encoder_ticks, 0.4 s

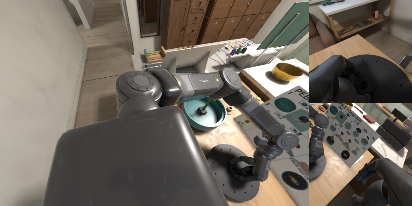R joints 92 89 -72 129 -85 68 -155, 351 -301 302, -5 14 -99, 94 33 0, 30, tips 15 24 124, 24 69 125, 6 70 125, -10 40 66, -22 40 60. L joints 76 11 -106 63 134 -69 -60, 373 -24 36, -45 13 -88, 26 96 0, 22, tips 15 -20 124, 15 -69 126, 7 -43 70, -10 -40 62, -21 -39 56. Torso joints 385. Base. Head 75 56. Camera 11 65 605, 14 54 -83, 96 -26 0
3090,3065,1224,3515,1080,2817,284,30,15,24,124,24,69,125,6,70,125,-10,40,66,-22,40,60,2908,2174,847,2764,3570,1261,1367,22,15,-20,124,15,-69,126,7,-43,70,-10,-40,62,-21,-39,56,385,0,0,2048,2899,2689

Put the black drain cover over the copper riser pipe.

3091,3065,1225,3515,1081,2818,284,30,15,23,124,24,69,125,6,70,125,-10,40,65,-22,40,59,3034,2369,850,3028,3587,1392,1589,7,17,-42,119,18,-48,119,7,-43,66,-10,-40,58,-21,-39,53,385,0,0,2048,2899,2689
